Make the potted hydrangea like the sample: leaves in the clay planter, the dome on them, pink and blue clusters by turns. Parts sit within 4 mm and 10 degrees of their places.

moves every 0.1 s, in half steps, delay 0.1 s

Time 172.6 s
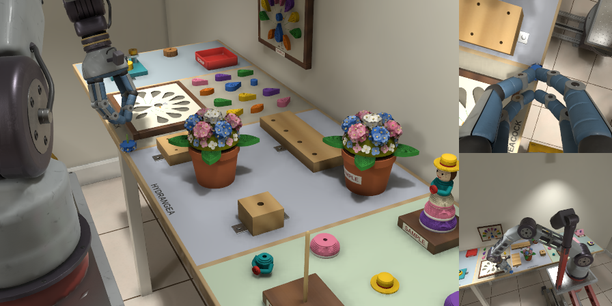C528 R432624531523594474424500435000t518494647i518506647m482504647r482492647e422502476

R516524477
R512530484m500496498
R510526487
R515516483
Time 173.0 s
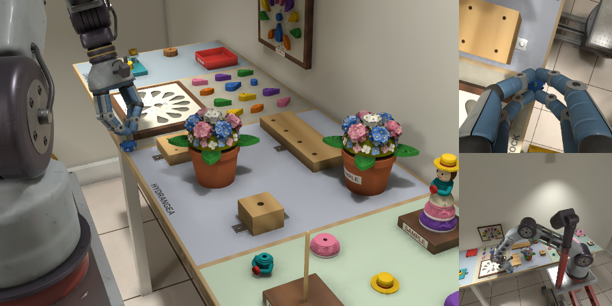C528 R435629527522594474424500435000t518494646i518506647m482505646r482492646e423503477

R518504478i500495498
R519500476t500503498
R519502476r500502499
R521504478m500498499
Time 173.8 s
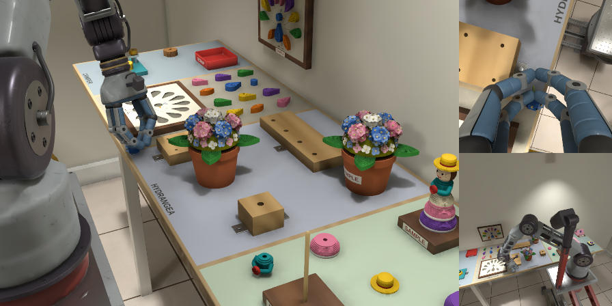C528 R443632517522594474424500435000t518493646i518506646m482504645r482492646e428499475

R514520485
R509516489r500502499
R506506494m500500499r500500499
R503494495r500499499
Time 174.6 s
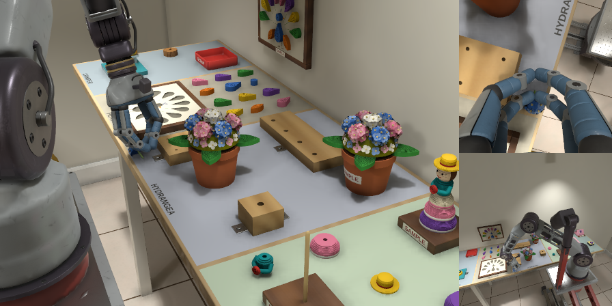C528 R446630514521595475424500435000t518493646i518506646m482505644r482491645e430497473

R459472548517500515500r500501500
R452490555517500515500t500496500i500503501m500508502r500492502
R455502550513500513500t500499500i500502501m500505502r500496502
R464504539509500508500m500503502r500498502
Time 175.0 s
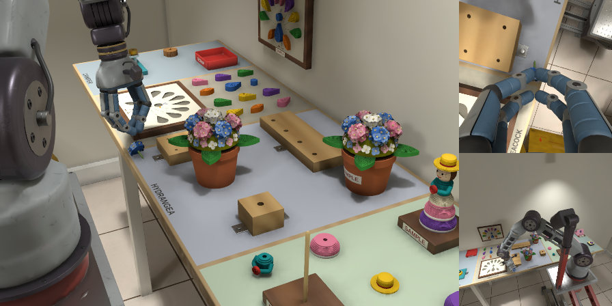C528 R437626525512598486424500435000t518492646i518507647m482508645r482488646e429493471

R480502525i500499500m500500501
R491502511t500501500m500498500r500503500
Rt500502501i500498500m500497500r500504500
R500500500i500498500m500497500r500504500
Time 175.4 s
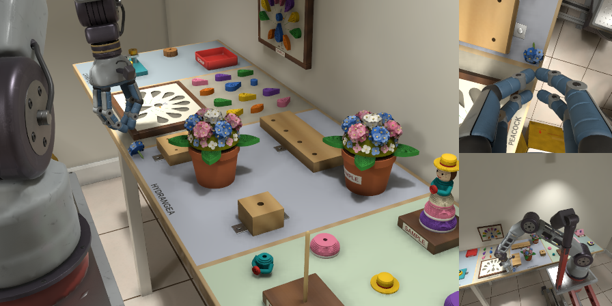C528 R433626529510599489424500435000t518492646i518507647m482509647r482488647e427495472

Rt500502500m500497500r500504500
Rt500494499i500505499m500505500r500497499
R504502498t500491499i500509499m500509500r500493499
R506504494t500488500i500512499m500512500r500489500
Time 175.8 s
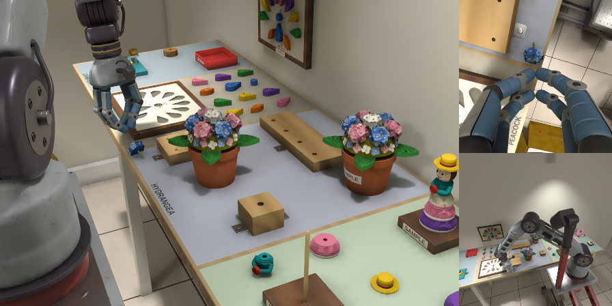C528 R433626529510599489424500435002t518491646i518509647m482509647r482490646e427495472

R510506492t500489500i500512500m500512500r500488500
R511508490t500489500i500512500m500512500r500489500
R511510490t500490500i500511500m500511500r500489500
R508510491
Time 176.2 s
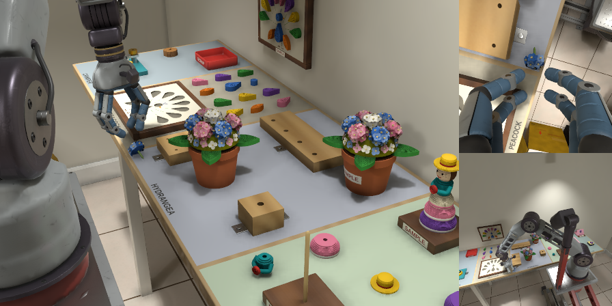C528 R435628527510599489424500435030t518477646i518523647m482523647r482477646e428495472

R507512493
R507514493
R506516494
R504518498
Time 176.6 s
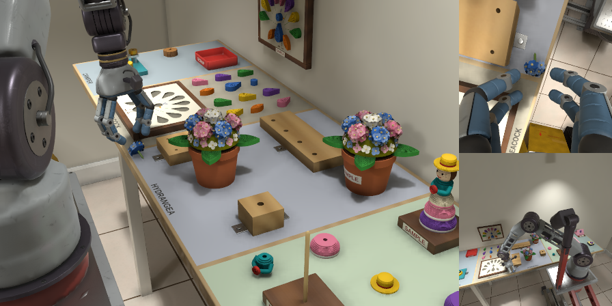C528 R437631526510599489424500435041t518472647i518528646m482528647r482471646e429496472

R501524498
R501526498
R501524498
R501516498
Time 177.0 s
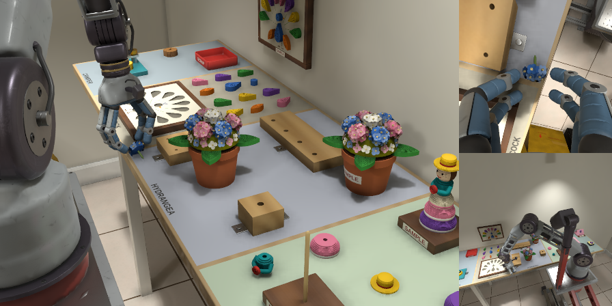C528 R437636525510599489424500435041t518472647i518529646m482528647r482471646e429499474

hold
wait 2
Rt500503500i500497500m500496500r500503500
Rt500505500i500495500m500495500r500505500
Rm500495500
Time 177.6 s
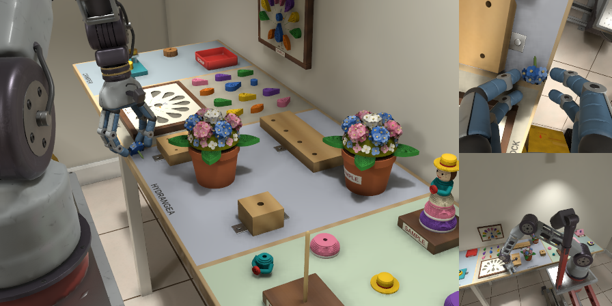C528 R437637525510599489424500435039t518473647i518528646m482527647r482472646e429500475

Rt500505500i500495500m500495500r500505500
Rt500501500i500498500m500498500r500502500
Rt500504499i500495499m500495499r500505499
R500498500
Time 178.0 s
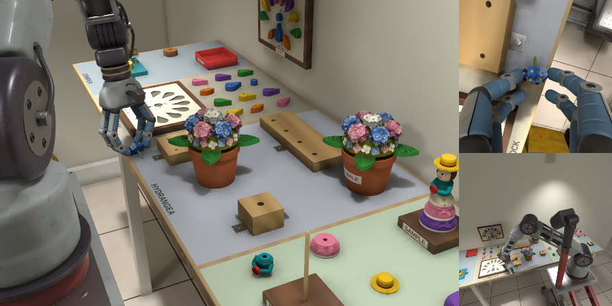C528 R437637525510599489424500435031t518477647i518524647m482522647r482477646e429500475

R499494502t500504499i500494499m500495499r500504499
R500480500502502501500
R502464501503506499500t500504499
R510440499507516497500r500501500
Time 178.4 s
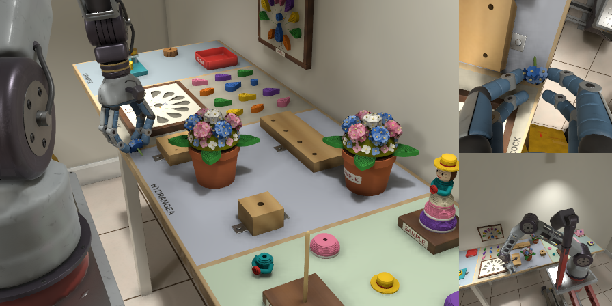C528 R437634525509599490423500436029t518478646i518523647m482517646r482481645e430498474

R520418494509528496500
R538404488515540495500
R554408484519550495500
R568418481521556496500
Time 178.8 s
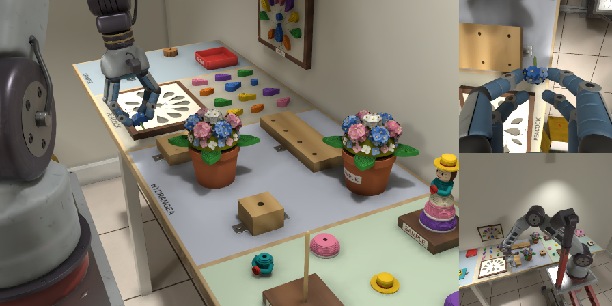C528 R443616524511599497410508456029t518478646i518523647m482517646r482482645e432486465

R579432478522558499500
R586444475523560500500
R592454472523560500500
R597466472522558502500
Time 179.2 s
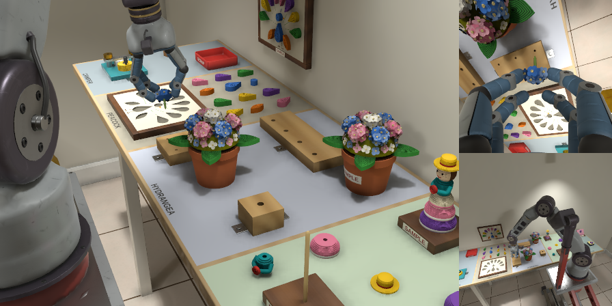C528 R461602519512599509401512501029t518478646i518523647m482517646r482482645e439473451

R601476473523556505500
R604486472522550506500
R599496472517542506500
R582506477512530503500
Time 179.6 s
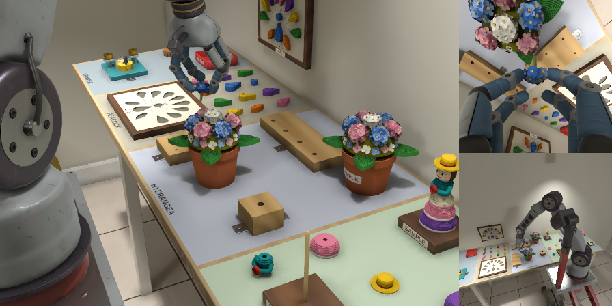C528 R483597513513597520409504541029t518478646i518523647m482517646r482482645e449468441

R554512484508518502500
R529510492504510500500
R511506497
hold
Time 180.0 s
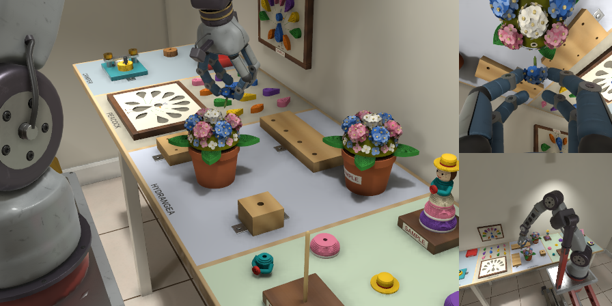C528 R493599510515596524415500552029t518478646i518523647m482517646r482482645e455469439

hold
hold
hold
R497504498500498500500
R496510495500496500500
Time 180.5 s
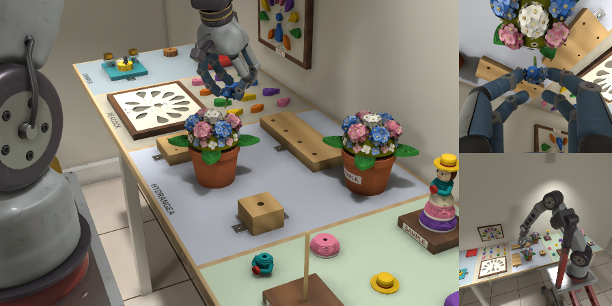C528 R493599510515596524415500552029t518478646i518523647m482517646r482482645e455469439

R494516491
R493520489
R491524485
R492526483
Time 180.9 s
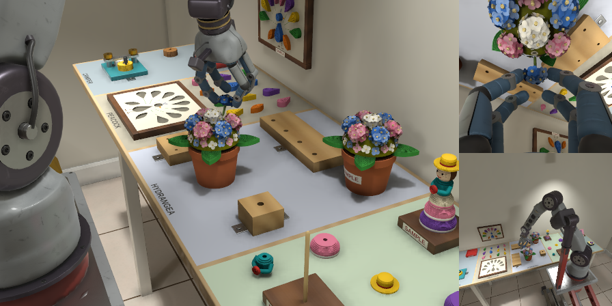C528 R492603508515596524414500551029t518478646i518523647m482517646r482482645e456469440

R492522486
R493518489
hold
R498506496
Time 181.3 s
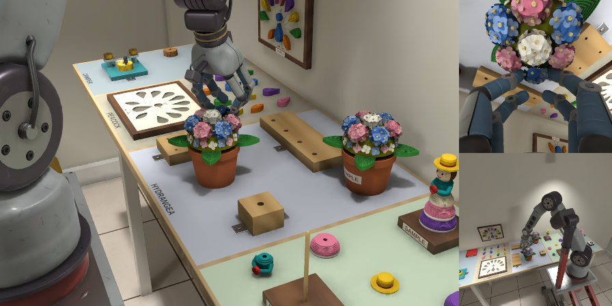C528 R490607506515596524414500551029t518478646i518523647m482517646r482482645e456470441

hold
hold
hold
hold
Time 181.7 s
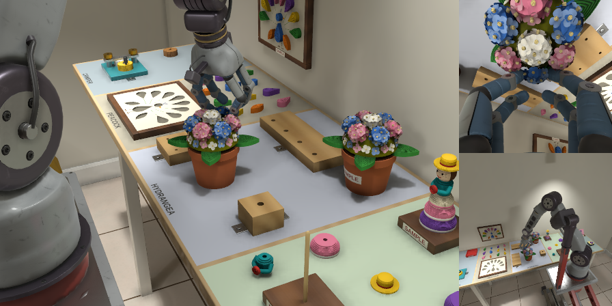C528 R490607505515596524414500551029t518478646i518523647m482517646r482482645e456470441

hold
hold
R501502498498502499500
R502502497498504499500
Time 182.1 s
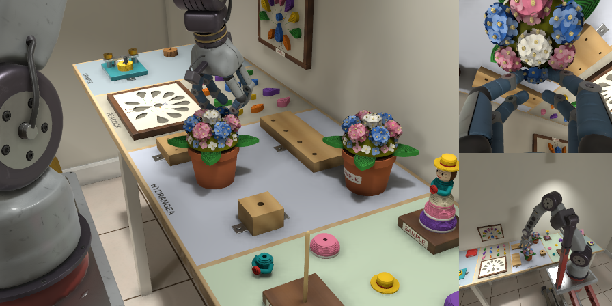C528 R490607505515596524414501551028t518478646i518523647m482517646r482482645e456470441

R502502497500506500500
R502502497500508500500
R502502497500508500500t501502500i500494498
R502502497500506500500
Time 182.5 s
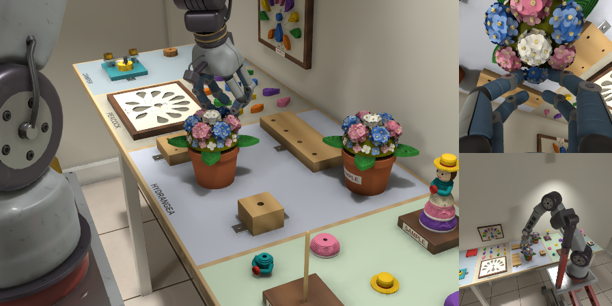C528 R491607505516596523417501555028t518478646i518523647m482517646r482482645e456470441

hold
hold
Ri500496499
Rt500501500i500499500
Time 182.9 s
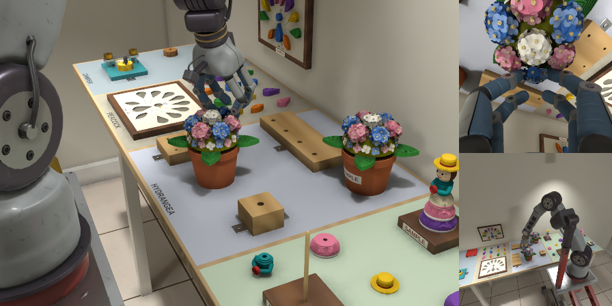C528 R491607505517596522418501557029t519478647i518522646m482517646r482482645e456470441

Rt500499500i500501500
Rm500501500r500499500
Rt500499500i500501500m500502500r500498500
Rt500498500i500501500
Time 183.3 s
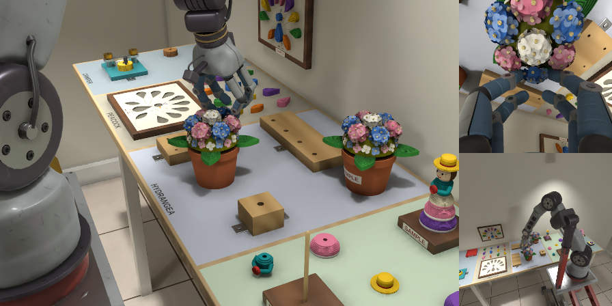C528 R491607505516596522418501557030t519477647i518524646m482517646r482482645e456470441

Rt500496500i500503500m500503500r500497500
Rt500496500i500503500
Rt500496500i500503500m500502500r500498500
Rt500497500
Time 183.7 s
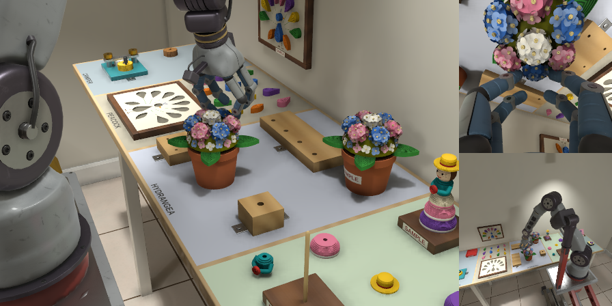C528 R491608505516596522418501557035t518474647i518526646m482520646r482479645e456470442

Ri500502500
hold
hold
hold
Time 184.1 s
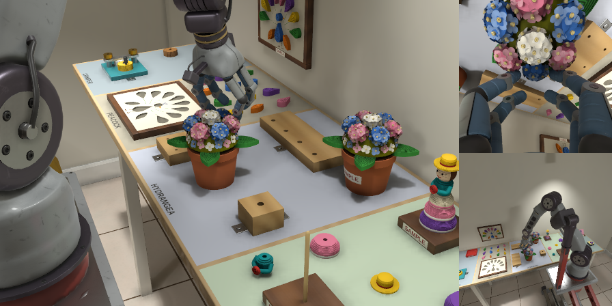C528 R491608505516596522418501557039t518472647i518527646m482521646r482478646e456470442

Rt501500500
R499494502t500501500
R501484503
R502470504i500499500
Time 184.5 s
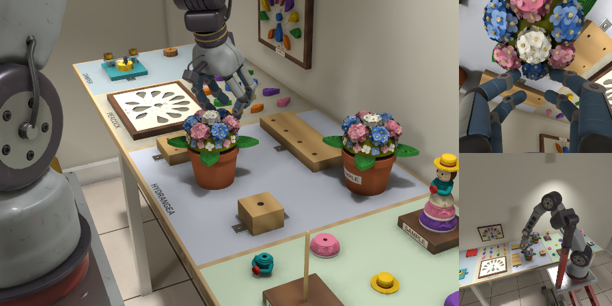C528 R491607505516596522418501557039t519473647i518528646m482521646r482478646e456470441

R503462507t500501500i500498500m500503500r500498500
R503466507t500501500m500504501r500497501
R502478504t500501500m500504501
R502488501
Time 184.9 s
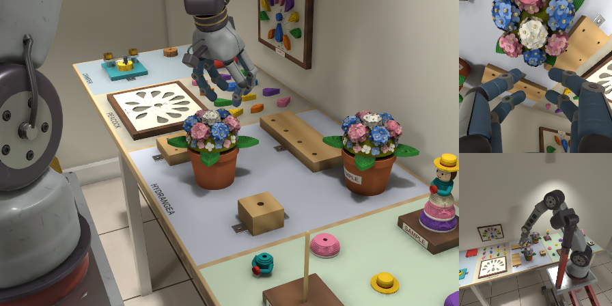C528 R492600506516596522418501557036t518474646i518526646m482523646r482476646e454467438

hold
Rm500501500r500499500
hold
hold
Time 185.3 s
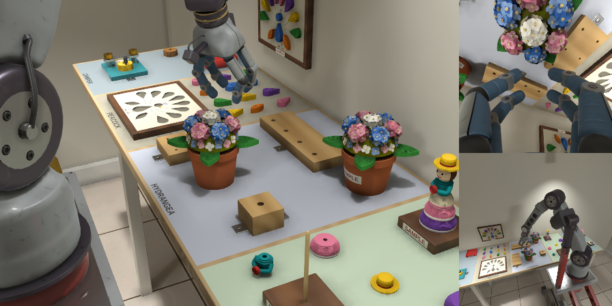C528 R492599506516596522418501557035t518474646i518526646m482525647r482475646e454467437

hold
R496492495496500502500t500498500i500502500m500502500r500498500
R489480487490500508500t500495500i500506500m500506500r500494500
R481462477478500517500t500491500i500509500m500509500r500491500
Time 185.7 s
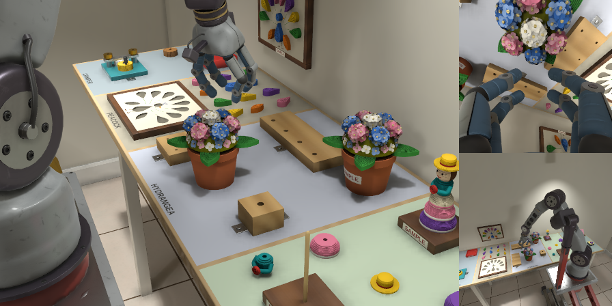C528 R491598505515597520418501557037t518473646i518526646m482526647r482474646e453467437

R477446472467500524500t500489500i500511500m500511500r500489500
R474436470462500528500t500489500i500511500m500512500r500488500
R477438469462500528500t500489500i500512500m500512500r500488500
R481452477470500522500t500489500i500512500m500512500r500488500
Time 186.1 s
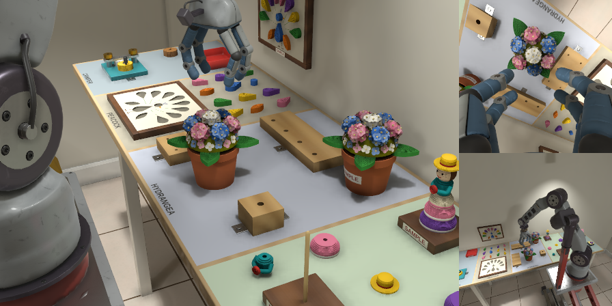C528 R486586498498600497418500557061t518461647i518538646m482538647r482462647e453465434

R489470484483500513500t500489500i500512500m500512500r500488500
R494486491492500505500t500491500i500509500m500509500r500491500
Ri500506500m500506500r500494500
hold
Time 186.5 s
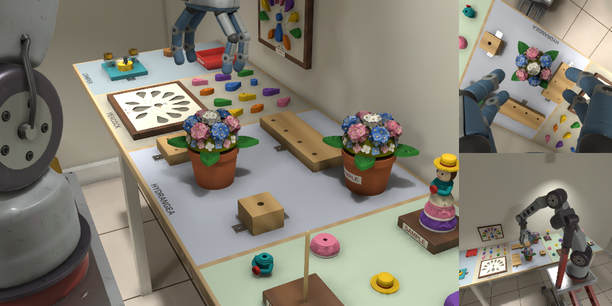C528 R483581495490599486418500557087t518448647i518551647m482551647r482449647e453465434

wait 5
R500498500
hold
hold
hold
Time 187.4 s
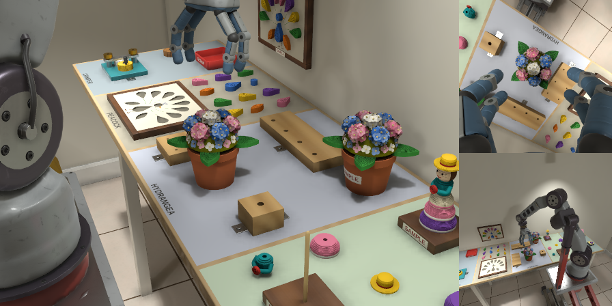C528 R483580495490598486418500557090t518447647i518553647m482553647r482447647e453465434

hold
hold
hold
hold
